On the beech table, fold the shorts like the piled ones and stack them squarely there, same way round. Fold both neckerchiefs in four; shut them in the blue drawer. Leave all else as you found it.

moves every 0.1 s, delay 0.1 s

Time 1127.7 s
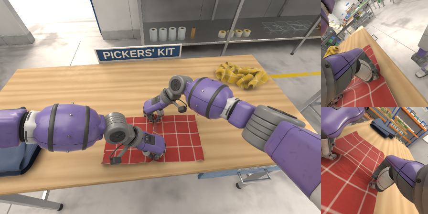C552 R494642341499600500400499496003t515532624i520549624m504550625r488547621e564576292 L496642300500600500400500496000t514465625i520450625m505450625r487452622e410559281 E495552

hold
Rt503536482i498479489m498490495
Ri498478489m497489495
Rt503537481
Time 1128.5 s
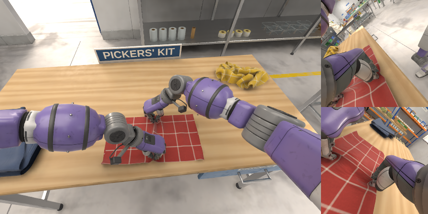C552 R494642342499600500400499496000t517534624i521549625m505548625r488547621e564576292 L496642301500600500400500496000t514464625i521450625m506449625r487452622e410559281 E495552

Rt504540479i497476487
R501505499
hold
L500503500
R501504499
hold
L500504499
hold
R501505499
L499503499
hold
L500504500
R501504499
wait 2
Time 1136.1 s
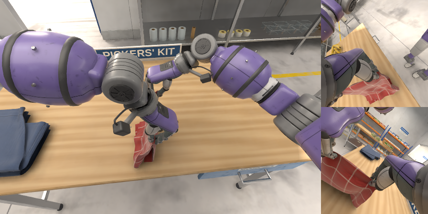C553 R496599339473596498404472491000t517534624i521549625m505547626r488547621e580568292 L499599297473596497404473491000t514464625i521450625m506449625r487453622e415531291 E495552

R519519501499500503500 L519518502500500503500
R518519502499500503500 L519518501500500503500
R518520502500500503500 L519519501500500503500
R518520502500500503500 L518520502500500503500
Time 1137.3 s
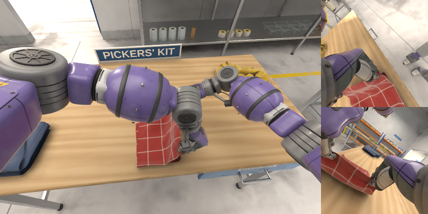C553 R518623341459591496409459491000t517534624i521549625m505547626r488547621e585577282 L522624299460591495409459491000t514464625i521450625m506449625r487453622e448546299 E495552

R517520501499500503500 L517520501500500503500
R516519502499500503500 L517519502500500503500e521521493
R515518502500500503500 L516518502500500503500e519525491
R514517502500500503500 L514517501500500503500e517525489
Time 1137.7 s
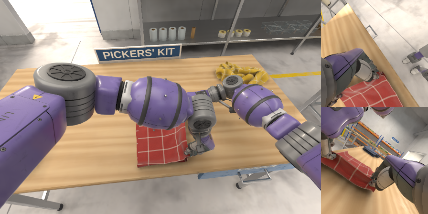C553 R525631341454589495412454492000t517534624i521549625m505547626r488547621e583579281 L529632300455589495411454492000t514464625i521450625m506449625r487453622e458552297 E495552

R513514502500500502500 L513514501e516521489
R510512501500500502500 L511512501501500502500e514516490
R509511500 L509511501500500502500e513513492
R507509501500500501500 L507508500e510510493
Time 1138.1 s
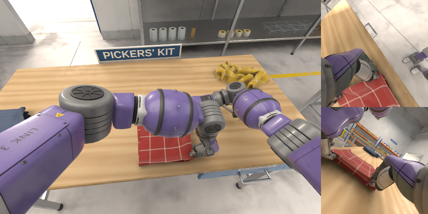C553 R530637342451587495413451492000t517534624i521549625m505547626r488547621e579579284 L534638300451587495413451492000t514464625i521450625m506449625r487453622e465561293 E495552

R506506502 L505506500500500501500e507508494
L503504500e505505497
Le502503499
hold
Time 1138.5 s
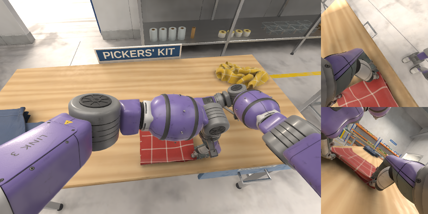C553 R532639342450587495414450492000t517534624i521549625m505547626r488547621e576578285 L535640300450587494414450492000t514464625i521450625m506449625r487452622e469565291 E495552

L500499500
R500501500
Rt503539481m500488493 Lt506459478i498522488
Rt502530487i498485492m499495495r499505501 Lt504470486i499514493m499506496r500496500
Rt499509497i499503499m499510500r500511501 Lt502491496i500496499m498494499r500489500
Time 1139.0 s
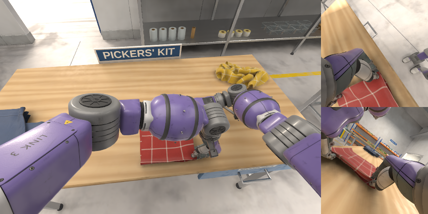C553 R532639342450587495414450492000t517535624i521549625m505547626r488547621e577578285 L536640301450587495414450492000t514464625i521450625m506449625r487452622e469565291 E495552

Rt498494500i500515500m500517500r500516501 Lt501507500i501485501m498487500r500484501
Rt498490501i500516500m501514500r501510499 Lt502511500i503483501m499486500r501490499
Rt499488501i500514500m501512500r500509499 Lt501513500i502487499m500489500r500491499
Rt500495501i500505500m500505500 Lt500506500i501496499m500496500
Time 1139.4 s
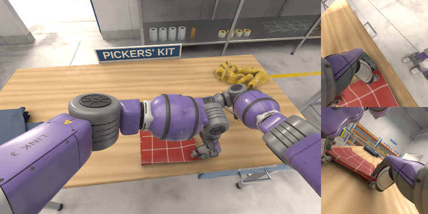C553 R532640342450587495414450492019t515530624i521564625m504563625r488562621e576578285 L536640300450587494414450492019t515470624i521436626m504435625r488438622e469565291 E495552

Rm500502500 Lt500501500
Ri500499500
Rt500499500
Li500499501
hold
hold
Rt500498500
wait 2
R507496500 L507496501500500499500e504504497
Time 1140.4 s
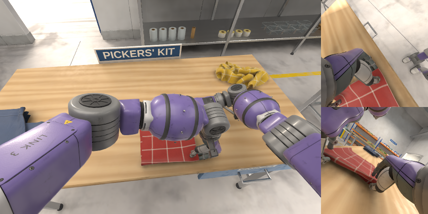C553 R532639342450587495414450492024t515528624i521567625m504567625r487566621e576578285 L536640300450587494414450492024t515473624i521434625m504433625r487433621e469565291 E495552

R515491501500500499500 L515492502500500498500i499499500e509507494
R519488502500500498500t501500500 L520489501501500498500e513507493
R518489502500500498500t500501500 L518489501501500498500i500501500e513506493
R511493501 L511493501e507503496
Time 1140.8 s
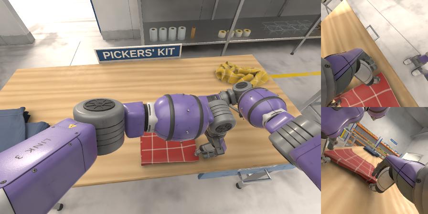C553 R536637342451587495413451492026t515526624i521567625m504567625r487566621e580577285 L540638301452588494413452492025t515473624i521433626m504433625r487433621e472567289 E495552

Le503501498
hold
hold
R502493500500501498500t500496500i500503500m500503500r500504500 L498492501500499498500t500503500i500497499m500497500r500497500
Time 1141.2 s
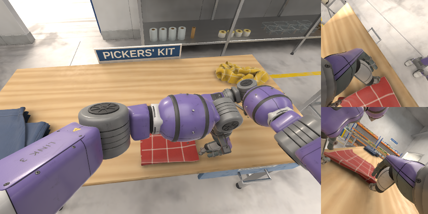C553 R539635343452588495413452492025t515527624i521567625m504567625r487566621e582576284 L544635301453588495412453491024t515473624i521434626m504433625r487433621e474568288 E495552

R503485499500503497500t500491500i500509500m500509500r500510500 L497484502500498496500t500509500i500491499m500491500r500491500
R505477498500505496500t500486500i500514500m500514500r500513501 L495476504501496494500t500514500i500486500m500486500r500487501
R505473497500507495500t500486500i500514500m500514500r500514500e532492481 L493472504501495493500t500515500i500485500m500486500r500486500
R506472496500509494500e533488481 L489473506502493491500t500510500r500490500
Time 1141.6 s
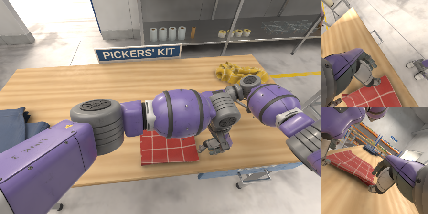C553 R540631343455589497411455494036t515521624i521573625m504573625r487573621e589576280 L543631302457590494411456490036t515478624i521428625m504427625r487427621e469567290 E495552

R506476495500510495500e529489481 L485478507502492491500
R507481495499512496500e526491480 L478482507503490491500i500499500
R507485495499514497500e525491479 L471484508505488490500
R507488495499516498500 L464486508505486490500
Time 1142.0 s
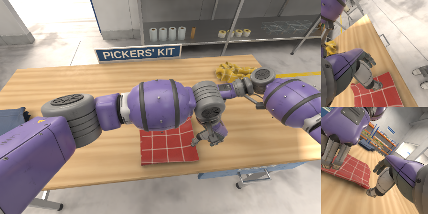C553 R544619341463593503407463509059t515510624i521584625m504584625r487585621e602571272 L537620305471595494407470476060t515491624i521416625m504416625r487415621e455566292 E495552

R507490495499516498500 L458489507505486491500
R507492495499515498500 L454490507505487491500
R506493495499515498500 L451492506505487491500
R505494495499516498500 L449493506505487491500
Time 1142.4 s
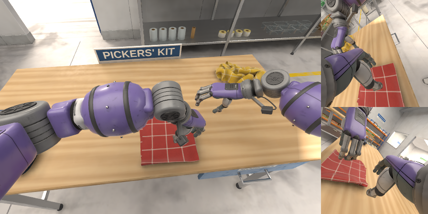C553 R547615339468594509411467530059t515510624i521584625m504584625r487585621e611566263 L520614308486599498411487456060t515491624i521416625m504416625r487415621e431568287 E495552

R506494495499516498500 L447494506505487491500e442496466
R506495496499515498500 L447494506505487491500e446492463
R506495496499516497500 L448494507505487490500
R505496496498516497500 L451496507505487490500
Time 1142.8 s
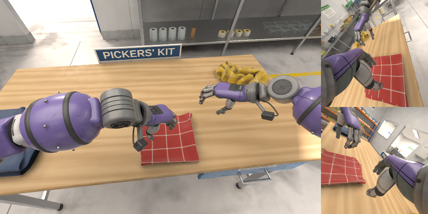C553 R550612338474595515419470550060t515510624i521584625m504584625r487585621e617560257 L499611311500600504420502440060t515491624i521416625m504416625r487415621e408567273 E495552

R506494496499516498500 L454496508506487491500
R507494496499516499500 L458496507507487492500
R507495496499515499500 L463495507507487494500
R507495497500516500500 L465496508508486495500
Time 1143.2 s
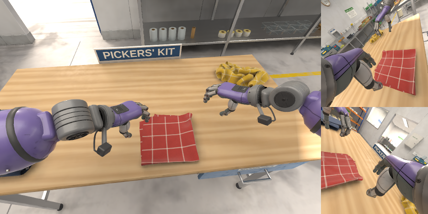C553 R552610336481597518432474568060t515510624i521584625m504584625r487585621e621553254 L480609314512598514434519427060t515491624i521416625m504416625r487415621e392563255 E495552

R507494498500516500500 L465497509509486495500
R507494498500516500500 L466497508509486495500
R508495498500516500500 L467497508509486495500
R507496499500515500500 L471497508509488496500
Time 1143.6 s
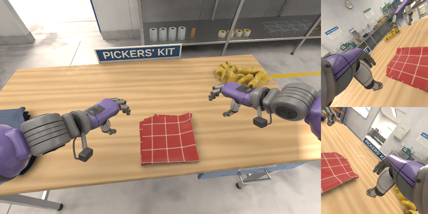C553 R555608335486597522449474582060t515510624i521584625m504584625r487585621e622551250 L465607318515595529452532418060t515491624i521416625m504416625r487415621e385560242 E495552

R507496499500514500500 L474498507508489496500
R506496499500512500500e500502497 L478499507507490496500e497499485
R505497499500510500500e500501499 L482500506506491497500
R504498500500508500500 L486500505505493498500
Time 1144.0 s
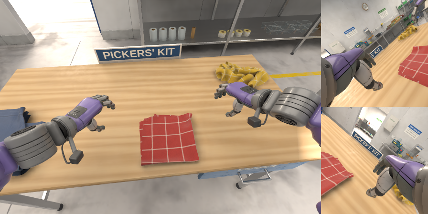C553 R559606334490597524466474590060t515510624i521584625m504584625r487585621e623553247 L455606322516590542468545416060t515491624i521416625m504416625r487415621e383559233 E495552

R503499500500505500500 L491500503503495499500
R501499500500503500500 L495499502
hold
R500500500
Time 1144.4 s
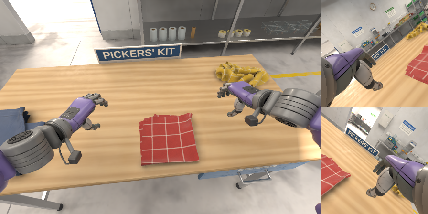C553 R560605334492597525474474593060t515510624i521584625m504584625r487585621e623553247 L450606323514587547475549417060t515491624i521416625m504416625r487415621e383560230 E495552

hold
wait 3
L501500500
hold
hold
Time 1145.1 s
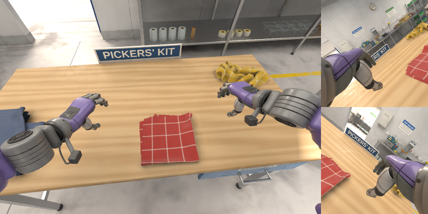C553 R560605334492597525474474593060t515510624i521584625m504584625r487585621e623553247 L450605323514587547475549417060t515491624i521416625m504416625r487415621e383560230 E495552

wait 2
B500498500
B500494500
B501491500
B501488500
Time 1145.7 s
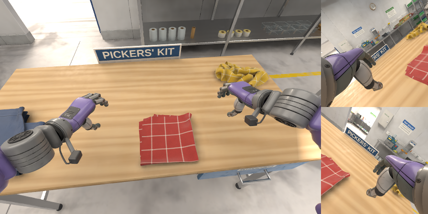C553 R560605334493597525474474593060t515510624i521584625m504584625r487585621e622553246 L450606323514587547475549417060t515491624i521416625m504416625r487415621e383560230 E495552

B501485501
B501482501
B501479501
B501476500
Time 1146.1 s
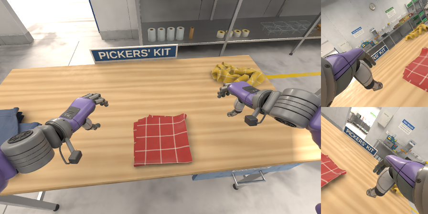C553 R560605334493597525474474593060t515510624i521584625m504584625r487585621e622553246 L450606323514587547475549417060t515491624i521416625m504416625r487415621e382560230 E495552

B501473500
B501471501
B501470501
B501468501
